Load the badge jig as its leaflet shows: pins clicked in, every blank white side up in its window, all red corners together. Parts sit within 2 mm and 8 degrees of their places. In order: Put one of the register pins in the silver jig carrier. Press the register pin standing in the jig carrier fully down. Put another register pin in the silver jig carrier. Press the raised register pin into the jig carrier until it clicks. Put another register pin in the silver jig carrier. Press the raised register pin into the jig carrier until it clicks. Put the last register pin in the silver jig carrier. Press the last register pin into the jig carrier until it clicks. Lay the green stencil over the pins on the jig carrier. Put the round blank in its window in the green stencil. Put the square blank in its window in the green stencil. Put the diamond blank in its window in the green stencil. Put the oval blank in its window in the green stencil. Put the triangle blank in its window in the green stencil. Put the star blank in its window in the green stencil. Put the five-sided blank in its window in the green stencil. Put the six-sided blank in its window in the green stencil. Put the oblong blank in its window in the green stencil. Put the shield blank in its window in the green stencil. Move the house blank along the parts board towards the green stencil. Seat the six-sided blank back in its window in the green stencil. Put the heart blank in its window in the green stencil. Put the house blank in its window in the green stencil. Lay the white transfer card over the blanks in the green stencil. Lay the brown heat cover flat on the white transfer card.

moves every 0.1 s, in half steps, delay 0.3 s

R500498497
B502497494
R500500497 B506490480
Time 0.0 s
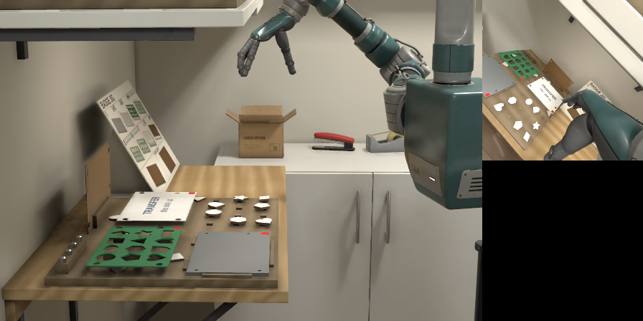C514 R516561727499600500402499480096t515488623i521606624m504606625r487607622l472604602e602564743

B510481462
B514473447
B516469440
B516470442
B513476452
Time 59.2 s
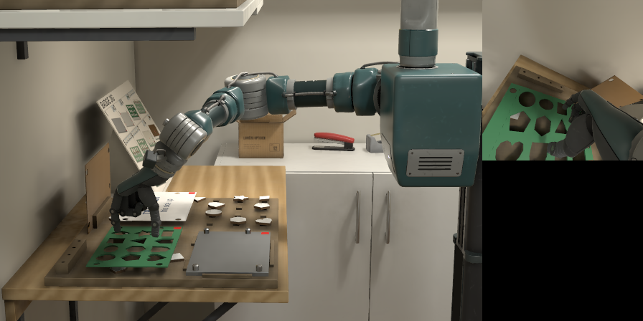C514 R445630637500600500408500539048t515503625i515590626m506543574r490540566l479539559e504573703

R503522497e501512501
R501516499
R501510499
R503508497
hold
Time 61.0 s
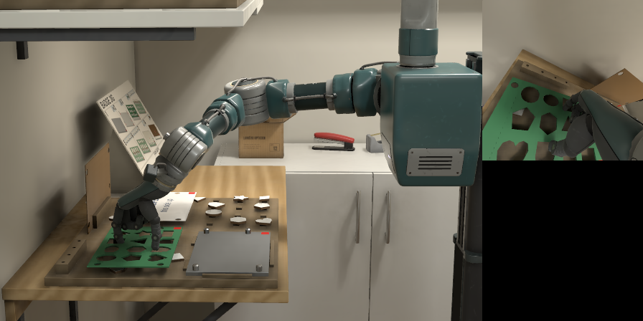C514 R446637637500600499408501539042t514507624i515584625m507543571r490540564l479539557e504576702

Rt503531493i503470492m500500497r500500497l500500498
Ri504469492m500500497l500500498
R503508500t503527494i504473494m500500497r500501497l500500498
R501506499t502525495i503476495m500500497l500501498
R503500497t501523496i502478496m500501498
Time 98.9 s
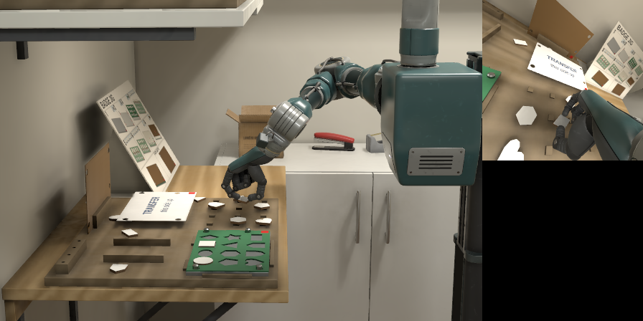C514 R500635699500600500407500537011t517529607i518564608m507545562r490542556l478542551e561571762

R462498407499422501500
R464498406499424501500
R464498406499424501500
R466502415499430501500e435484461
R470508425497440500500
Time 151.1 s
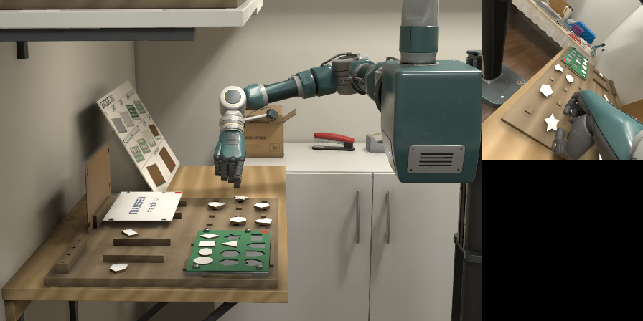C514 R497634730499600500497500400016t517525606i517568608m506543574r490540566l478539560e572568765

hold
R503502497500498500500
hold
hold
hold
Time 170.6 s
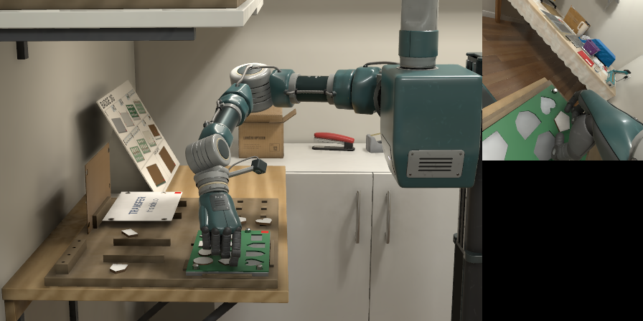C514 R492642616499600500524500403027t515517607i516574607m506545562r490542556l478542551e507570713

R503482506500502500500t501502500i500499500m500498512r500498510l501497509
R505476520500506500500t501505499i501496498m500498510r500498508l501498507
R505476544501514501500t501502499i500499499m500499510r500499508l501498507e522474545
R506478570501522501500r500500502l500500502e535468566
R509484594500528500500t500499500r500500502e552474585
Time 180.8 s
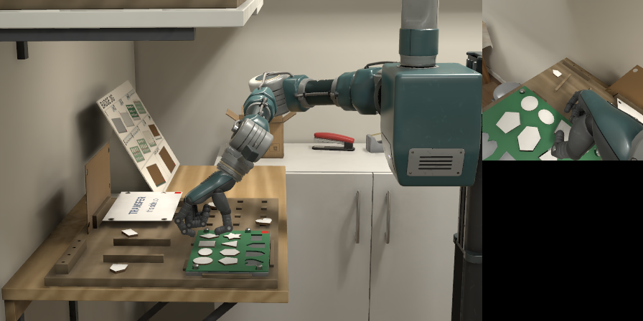C514 R478635639501598480400500492023t516521607i516574608m507543574r490540565l479539559e519577732

R407492565514576495500
R410494562513574494500
R416500559512568492500
R431506549509556492500
R450512534506542495500
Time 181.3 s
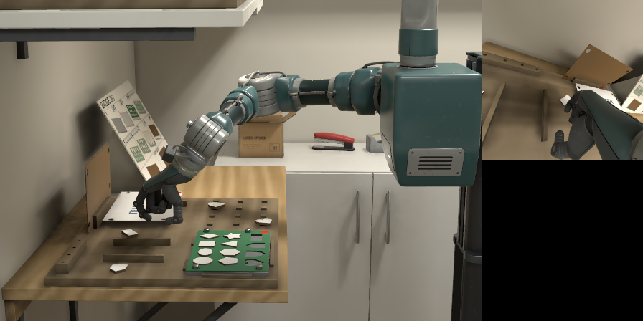C514 R453634658496600493418501558023t516521607i516574608m507543574r490540566l478539559e512575722

R471516521504526499500
R488514508503512500500e493502480
R499508501
R501502499
hold
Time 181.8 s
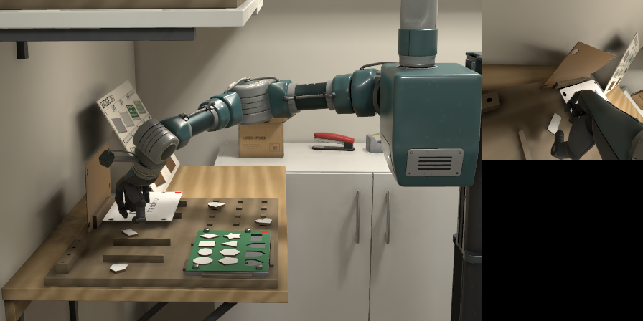C514 R438637668500600500447501585023t516521607i516574608m507543574r490540566l478539559e506577709

hold
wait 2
R500510497t500497500i500502500
R500520497
R500524497i500502500
R503524497501500501500
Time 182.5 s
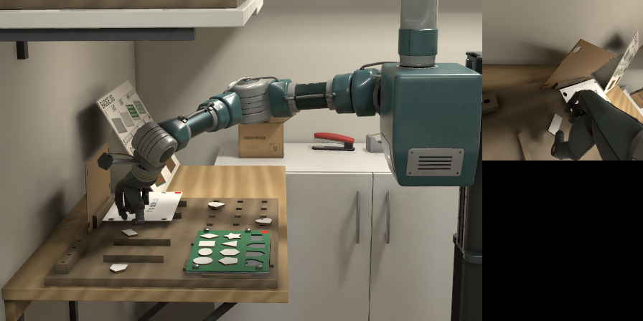C514 R438637668500600500447500585023t516520607i516574608m507543574r490540566l478539559e506577709

R503520497
R503512497
R501504499
hold
hold
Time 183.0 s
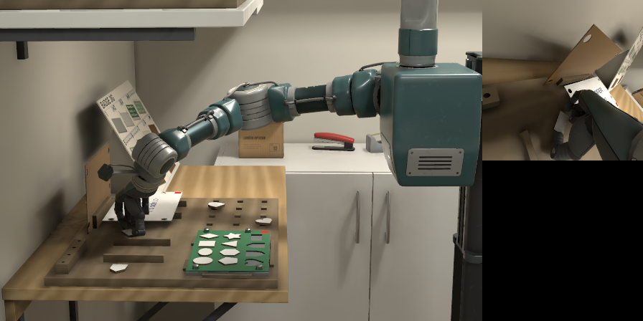C514 R438643668500600500447500585027t516518607i516576608m507543574r490540566l478539559e506580708

Rt500503500i500497500
Rt500506500i500495500
hold
Ri500496500
Rt500499499i500498499
Rt500501498i501496498m500500498r500500498l501500498
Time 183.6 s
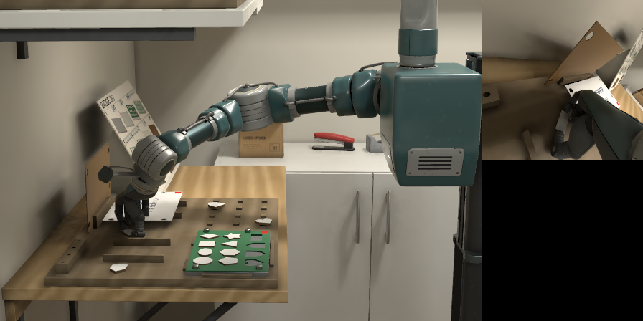C514 R438644668500600500447500585022t516521607i516573608m507543574r490540566l478539559e506580707

Rt500504498i501494497m500500497r500500497
Rt500502499i500498499m500500497l501500497
Rt500503500i500497500m500500497r500500497
Rt500503499i500497499m500500497r500500497l500500498
Rt501505499i501494499m500500497l500500498
Rt501506498i501493498m500500497r500500497l500500498
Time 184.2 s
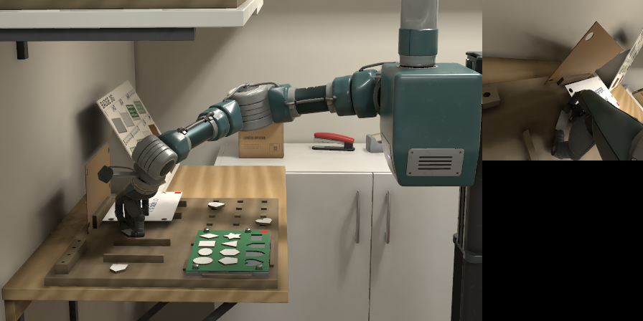C514 R438644668500600500448500585021t516521606i517572607m507543571r490540563l479539557e506580707

Rm500500497l501501498
Rm500500497r500501497l501501498
R503498497m500500497l500501498
R503494497
R501486499m500501498r500501498l500501498
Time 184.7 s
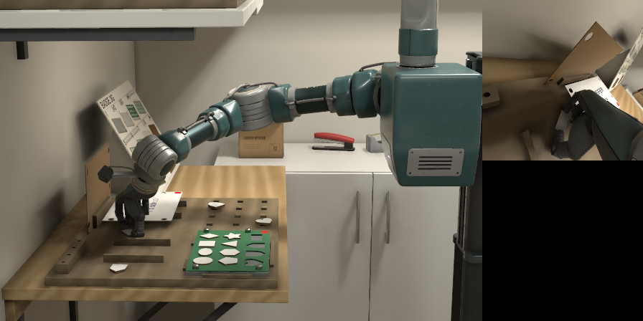C514 R438644668500600500447499585021t517521606i517572607m507543566r490540560l479540554e506580707

R501478499
R503474497
R503472497500498500500m500501499r499501499l500501500
R510474496500492500500
R519476494500482500500
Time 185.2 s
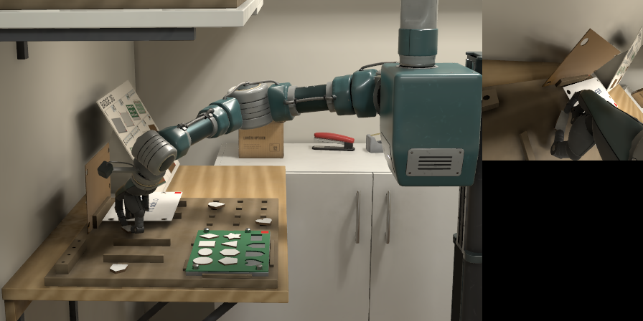C514 R438641668500600500448499585022t517521606i517572607m507544563r490541557l479541551e506579708

R534482490500466500500e516480545
R549488488500450500500
R562494485500436500500
R569496484499428499500
R573500483499424499500e544492570
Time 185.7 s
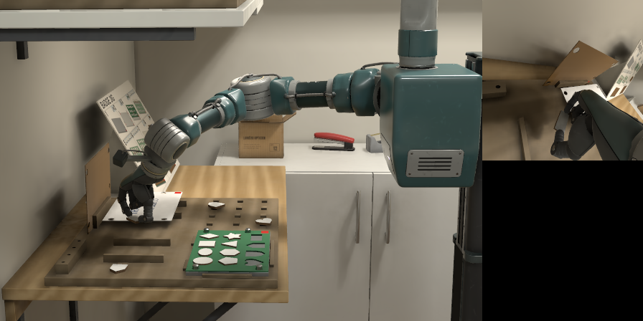C514 R443635667499600500433499574022t517521606i517572607m507545562r490542556l478542551e508575714

R572500481500424500500e546488566
R572500481500424500500e549490563
R572500481499424499500e551494559
R572498481499424499500e550494552
R572498481499424499500e548492548
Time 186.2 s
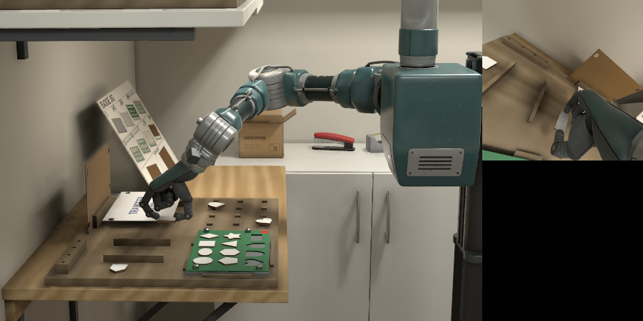C514 R461635663499600500401499516022t517521606i517572607m507545562r490542556l478542551e518572732

R573500483499424499500e545484541
R572500484500424500500
R570498482500424500500
R570498482499426499500
R570498482499426499500
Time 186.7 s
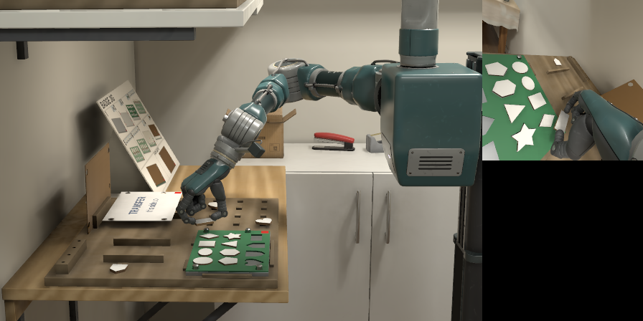C514 R480635659500600501415500448022t517521606i517572608m507545562r490542556l478542551e530570745

R570500482500426497500
R563504483500430497500
R555508483499440499500
R540514488499456499500
R527518492500472500500
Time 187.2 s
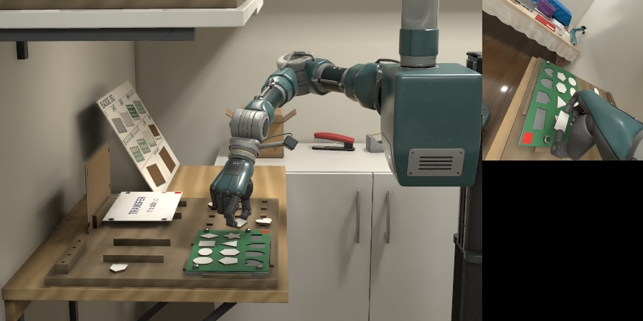C514 R499635654499600501467500406022t517521606i517572608m507545562r490542556l478542551e536566750

R514516495500486500500e494504497
R507514496
hold
Rt499506499r500501500
hold
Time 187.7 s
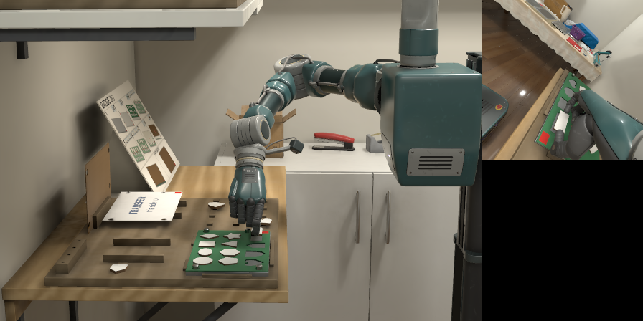C514 R506638652499600500496500400022t517521606i517572608m507545562r490542556l478542551e535568749

hold
hold
R500504500501500489500
R500506500501498480500
R499508499500498479500
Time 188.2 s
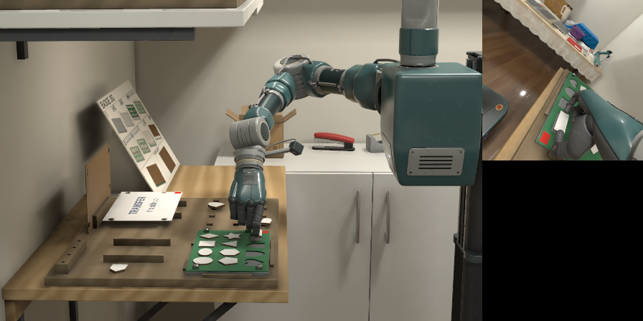C514 R506639652499600500496500400022t516521607i517571608m507545562r490543556l478542551e534568748

R499506499500498482500
R501506499
R501504499500500497500
R503504497
R503504497
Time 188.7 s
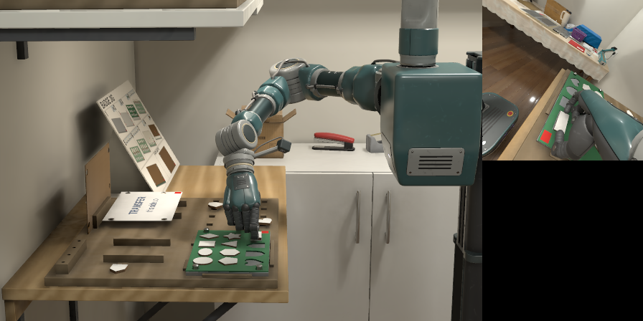C514 R506641653514599500497500400022t516521607i517571608m507545562r490543556l478542551e532570746

hold
hold
R501500499
hold
hold
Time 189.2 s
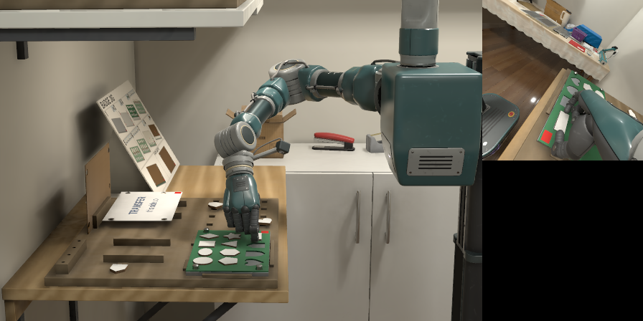C514 R506642653515599500497500400022t516521607i517571608m507545562r490543556l478542551e532571746

Rt500503499i500496499
Rt499500500i500499500
Rt500499500i500501500
Rt500498500i500502500
Rt500497500i500503500
Rt499496500i499503500
hold
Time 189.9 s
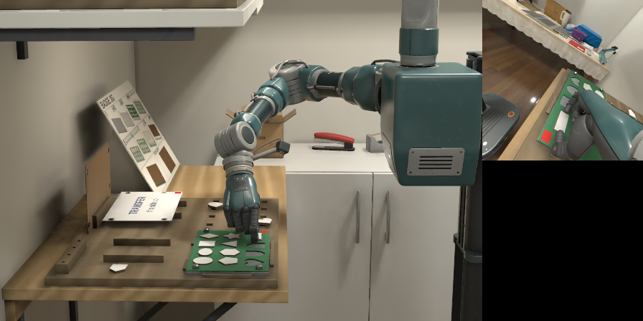C514 R506642653515599500497500400023t516521607i517572608m507545562r490543556l478542551e532571746

Rt499497500
Ri500501500
hold
R501496499
R501490499
R500482506500498500500t501501500m500499503r500499502l500499501
R496476517500492503500m500499506r500499504l501498505
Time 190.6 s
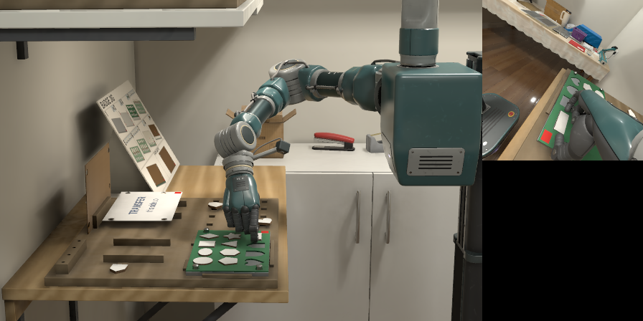C514 R506642653515599500497500400029t515516607i516576608m507545562r490543556l478542551e532571746

R488476538500484503500l500499503
R478478563498474504500t500501500m500500506r500499506l500498505e525494518
R469484585500466506500m500500506r500499505l500499504
R464488600501458507500r500499505
R463490606498454507500m500500503r500500502
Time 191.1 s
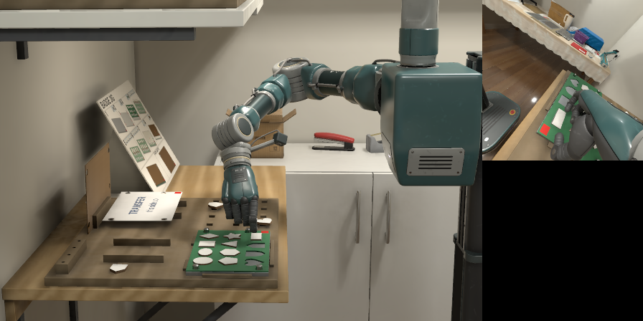C514 R505637657513599501503500400028t516517607i516576608m507544567r490542560l479540555e534570748

R460492608498454507500r500500502l501500501e514500509
R460492611498454507500m500500501r500500501e501494501
R460492611498454507500
R462492607497456506500
R465498599498460504500
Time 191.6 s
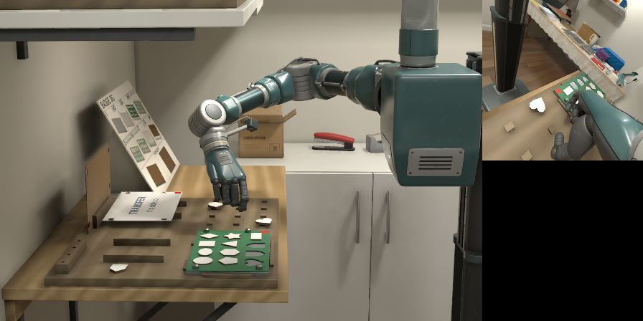C514 R495634684506600502539500408027t516518607i516576608m507544573r490541565l478539559e540570753

R472506582500466503500
R480512558500474503500e481500488
R488514532501484501500
R495514512
R501510501
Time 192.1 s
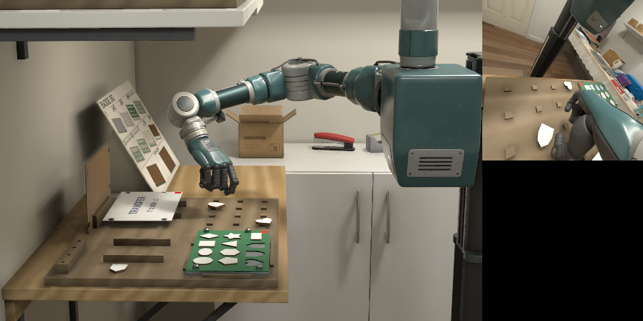C514 R485633711500600499570499429027t516518607i516576608m507544574r490540566l479539559e539570751

R501504499501500501500
hold
hold
hold
hold
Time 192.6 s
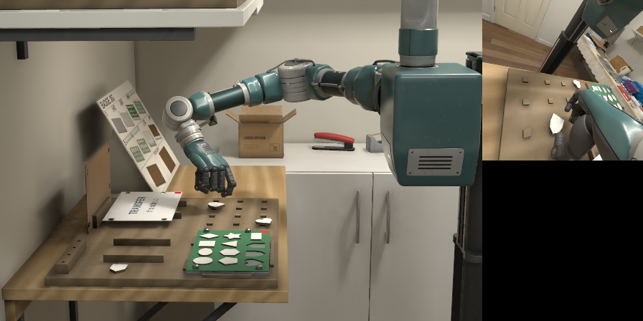C514 R483636716500600500575500434027t516518607i516576608m507544574r490540566l479539559e537570750

R501508499
R501518499501500501500
R501524499
R501524499
R503518497
R503510497
R501504499
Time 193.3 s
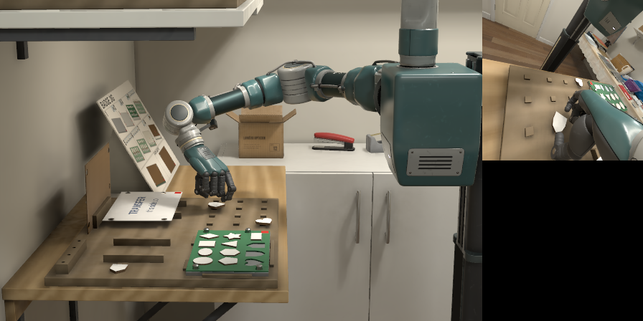C514 R483639716499600500575501434027t516518607i516576608m507544574r490540566l479539559e537572750

hold
hold
hold
Rt501505500i500495500
hold
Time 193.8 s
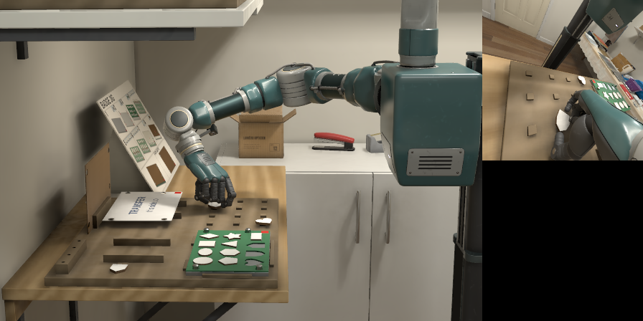C514 R483642716499600500575501434027t516518607i516576608m507544574r490540566l479539559e536573750

Ri501495500
Ri501496500
Rt500498499i500499499
Rt500500499i500497499m500500499r500500499l500500499
Rt500502499m500500497r500500497l500500498
Rt500504499i500496499l500500497
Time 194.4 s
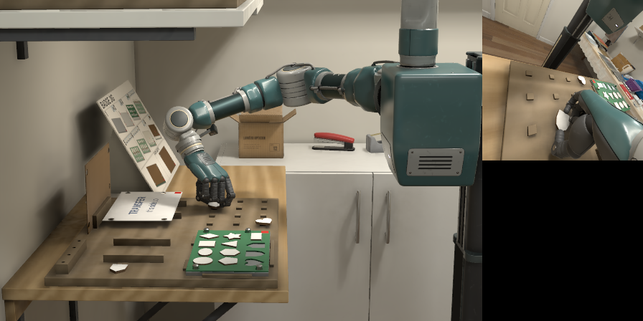C514 R483642716499600500575501434020t517522607i517571608m507544574r490540566l479539559e536573750

Rt500504499i501495499m500500497r500500497
Rt500504499i501494499m500500497r500500497l500500498
R503500497t500505499i501493498m500500497l501501498
R503498497t500506498m500500497r500500497l501501498
R503496497
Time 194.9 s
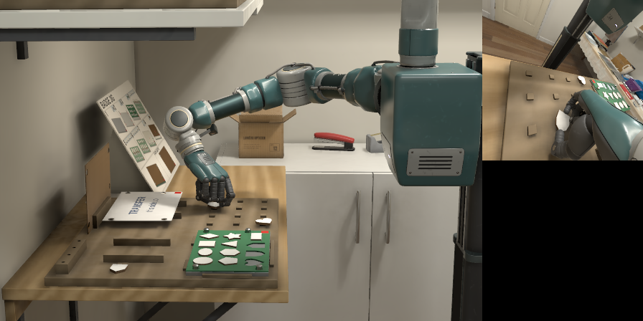C514 R483642716499600500575501434020t517522607i517570608m507544571r490540563l479539556e536573750

R503488497m500500497r500501497l500500498
R505476493500504500500
R507468481500514500500
R512468462500528500500i501492497m500500497r500501498l500501498
R516476443500544500500e527486518
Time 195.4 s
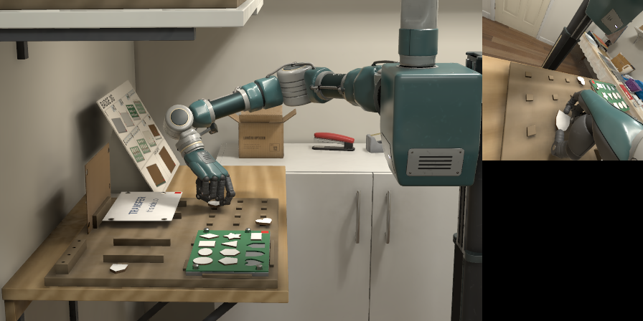C514 R483641716499600500575501433020t517522607i517570608m507544566r490541559l479540553e537573750

R521486425500560500500
R525494411500570500500m500501499r499501499l500501499
R526498404500576500500
R526498401500578500500
R526500401500578500500
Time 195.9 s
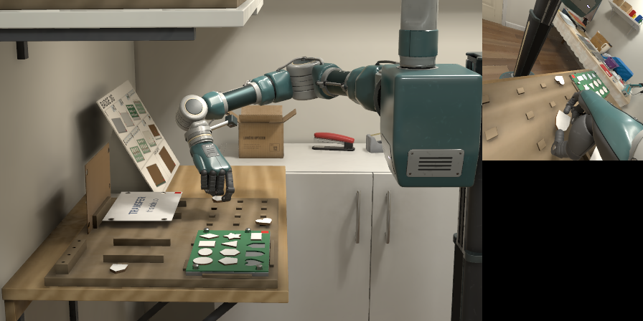C514 R486635702499600501545501411020t517522607i517570608m507544563r490542557l478541551e543570754

R525500408499572501500e517488509
R523498420500564503500e503486503
R521498427500558503500e492488497
R519500432499554501500
R519500434499550501500
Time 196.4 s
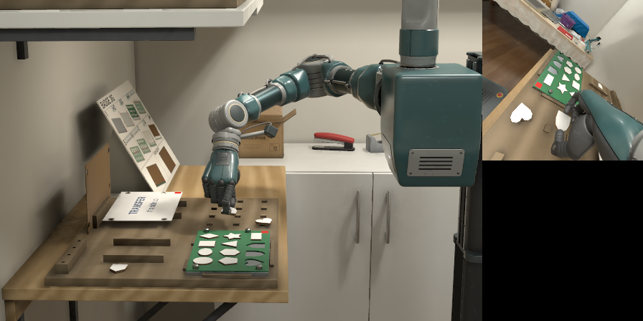C514 R493635678501600502479502402021t517522607i517570608m507545562r490542556l478542551e550569758

R519500434499550501500
R519500432499554501500
R519498426499558501500
R520498420501562501500
R522498411501570501500
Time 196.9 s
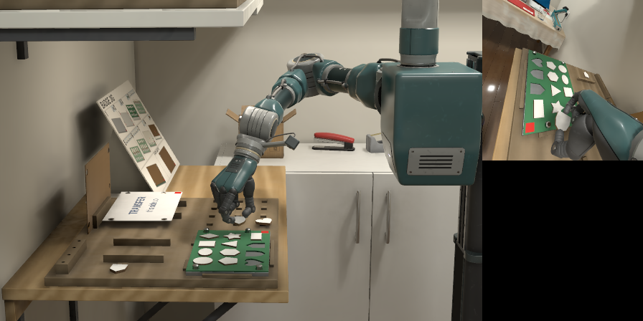C514 R497635661501600501436501423020t517522607i517570608m507545562r490542556l478542551e543568754

R523500406500574503500
R525502411500572503500e397548350
R521508422501562501500e423542357
R517514444501546501500
R513518464501530501500
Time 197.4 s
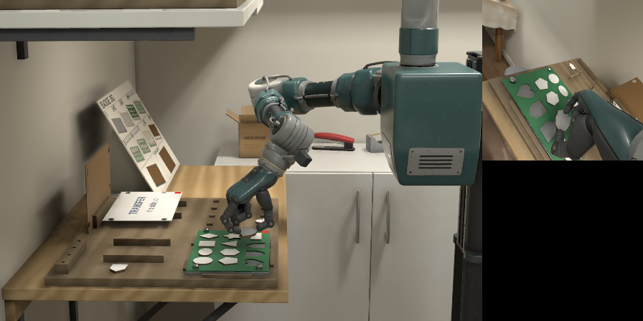C514 R503635639500600500404500473020t517522607i517570608m507545562r490542556l478542551e518579731

R507516483500516500500
R503514494
R501508499501500499500
hold
hold
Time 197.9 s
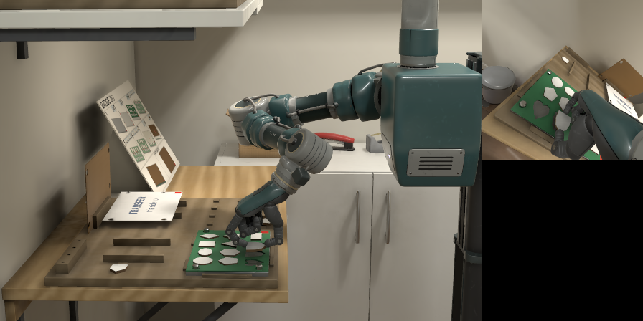C514 R506639628500600499400500505020t517522607i517570608m507545562r490542556l478542551e507588706

hold
hold
R501502499493498501500
R500506497487498501500
R501508499486498502500
R501508499489498502500
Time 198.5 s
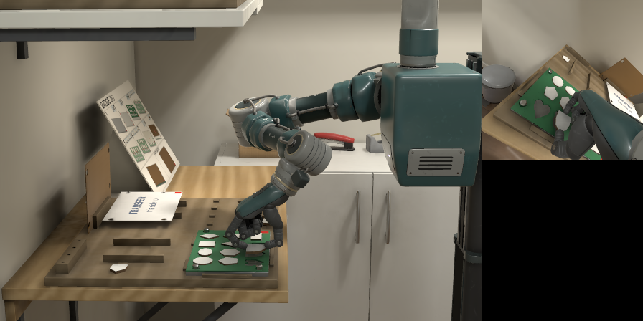C514 R506639628500600500400500504020t517522607i517570608m507545562r490542556l478542551e507588706

R501506499493498501500
R501506499
R501504499
R501504499
hold
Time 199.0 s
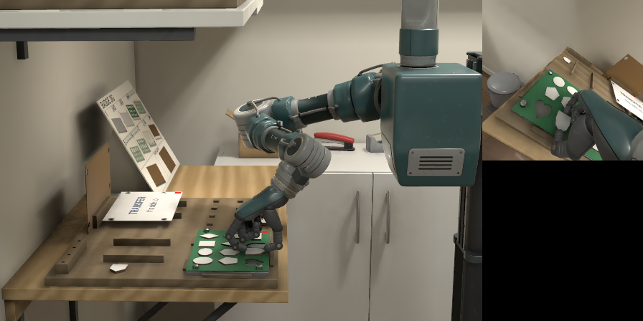C514 R505641628499599490400499502020t517522607i517570608m507545562r490542556l478542551e510591712

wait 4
Rt499503499i501496499
Rt499500500i500499500
Rt500499500i500501500
Rt500498500i500502500
Rt500497500i500503500
Rt499496500i499504500
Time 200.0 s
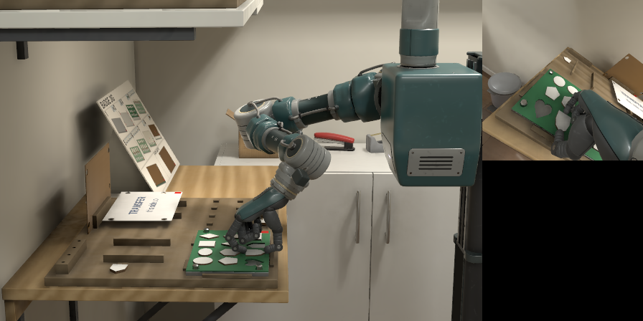C514 R505642628499599490400499502021t517521607i517570608m507545562r490542556l478542551e510591712

Ri499505500
Rt499497500
Ri499504501
R500500497t500498500
R500496497
R501490499
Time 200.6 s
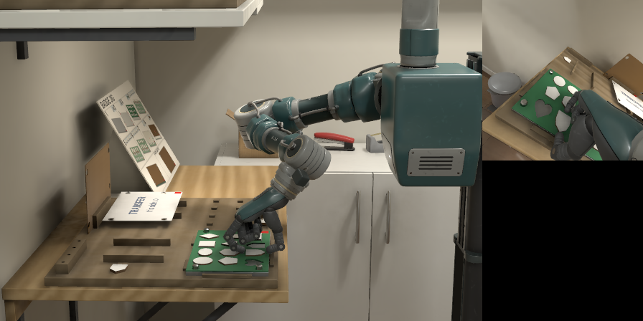C514 R505642628499599490400499502027t516517607i517574607m507545562r490542556l478542551e510591712

R493482495t501501500
R481478493t501502500e494478500
R457478488503502500500i499503501e490472495
R429480483i499505502e490470492
R401488479504504499500i498510504
